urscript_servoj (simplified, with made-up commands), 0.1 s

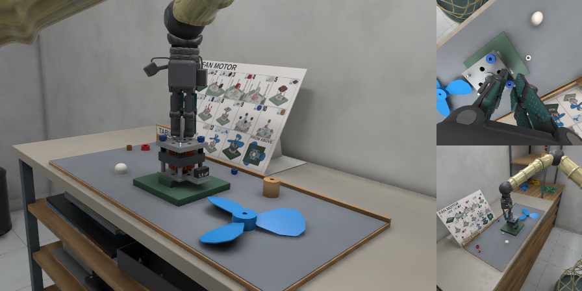R joints 124 34 55 101 -64 -73 -61, 747 -136 140, 0 0 -100, 90 43 0, 18. Torso joints 518. Camera 52 -647 326, 83 50 -26, 52 -85 3
servoj([2.1701, 0.6012, 0.9604, 1.7677, -1.1191, -1.2699, -1.0733])
rq_move(214)
set_torso([0.518])

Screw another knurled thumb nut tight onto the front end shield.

servoj([2.1702, 0.6009, 0.9606, 1.7687, -1.1191, -1.2692, -1.0721])
rq_move(237)
